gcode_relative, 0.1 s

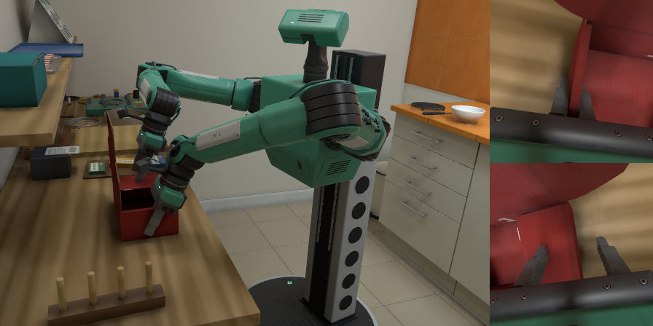R 594 -76 89, 37 -4 -93, -17 -99 -2, 70. L 635 138 25, 46 -8 -89, -17 -99 0, 9. Base. Camera 916 1039 538, -48 -80 -34, -86 50 4

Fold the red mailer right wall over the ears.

T1 G91 G1 X-0.4 Y-3.0 Z-14.0 A0.0 B0.0 C0.0 S70.4
T2 G91 G1 X0.0 Y0.0 Z0.0 A0.0 B0.0 C0.0 S0.0
